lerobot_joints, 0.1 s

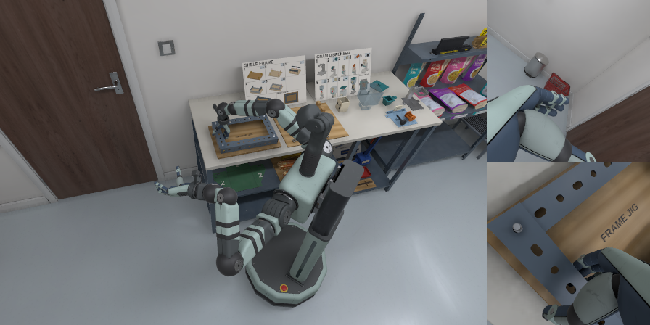R joints 127 -5 8 65 5 -61 134, 628 -125 875, 41 47 -78, -51 -59 -63, 39, tips 12 12 105, 17 65 105, 3 63 105, -11 61 102. L joints 159 83 79 125 85 21 61, 463 396 1181, 93 -38 -5, -34 -88 34, 81, tips 13 10 103, 18 -89 104, 3 -89 105, -11 -90 102. Torso joints 599. Base. Camera -112 813 2081, 32 -55 -77, -83 -55 4
{"right_j1.pos": 127.1, "right_j2.pos": -4.6, "right_j3.pos": 8.1, "right_j4.pos": 64.6, "right_j5.pos": 5.3, "right_j6.pos": -60.6, "right_j7.pos": 134.5, "right_grip.pos": 49, "right_thumb_x.pos": 12.4, "right_thumb_y.pos": 11.8, "right_thumb_z.pos": 104.6, "right_index_x.pos": 17.5, "right_index_y.pos": 64.5, "right_index_z.pos": 105.2, "right_middle_x.pos": 3.5, "right_middle_y.pos": 63.0, "right_middle_z.pos": 105.3, "right_ring_x.pos": -10.9, "right_ring_y.pos": 60.5, "right_ring_z.pos": 101.6, "left_j1.pos": 158.8, "left_j2.pos": 82.6, "left_j3.pos": 79.4, "left_j4.pos": 124.9, "left_j5.pos": 85.0, "left_j6.pos": 20.5, "left_j7.pos": 61.1, "left_grip.pos": 100, "left_thumb_x.pos": 12.6, "left_thumb_y.pos": 10.3, "left_thumb_z.pos": 103.3, "left_index_x.pos": 17.7, "left_index_y.pos": -89.0, "left_index_z.pos": 104.3, "left_middle_x.pos": 3.4, "left_middle_y.pos": -89.5, "left_middle_z.pos": 105.3, "left_ring_x.pos": -10.6, "left_ring_y.pos": -90.1, "left_ring_z.pos": 102.1, "t1.pos": 599.0, "forward.pos": 0.0, "left.pos": 0.0, "turn_left.pos": 0.0}

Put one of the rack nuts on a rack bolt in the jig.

{"right_j1.pos": 129.1, "right_j2.pos": -3.9, "right_j3.pos": 7.8, "right_j4.pos": 67.5, "right_j5.pos": 5.4, "right_j6.pos": -60.0, "right_j7.pos": 134.0, "right_grip.pos": 50, "right_thumb_x.pos": 12.2, "right_thumb_y.pos": 12.8, "right_thumb_z.pos": 104.3, "right_index_x.pos": 17.4, "right_index_y.pos": 65.7, "right_index_z.pos": 105.0, "right_middle_x.pos": 3.5, "right_middle_y.pos": 65.7, "right_middle_z.pos": 105.5, "right_ring_x.pos": -11.1, "right_ring_y.pos": 66.1, "right_ring_z.pos": 102.4, "left_j1.pos": 158.8, "left_j2.pos": 82.6, "left_j3.pos": 79.5, "left_j4.pos": 124.9, "left_j5.pos": 85.1, "left_j6.pos": 20.5, "left_j7.pos": 61.1, "left_grip.pos": 100, "left_thumb_x.pos": 12.6, "left_thumb_y.pos": 10.3, "left_thumb_z.pos": 103.3, "left_index_x.pos": 17.7, "left_index_y.pos": -89.0, "left_index_z.pos": 104.3, "left_middle_x.pos": 3.4, "left_middle_y.pos": -89.5, "left_middle_z.pos": 105.3, "left_ring_x.pos": -10.6, "left_ring_y.pos": -90.1, "left_ring_z.pos": 102.1, "t1.pos": 599.0, "forward.pos": -0.1, "left.pos": 0.0, "turn_left.pos": 0.0}
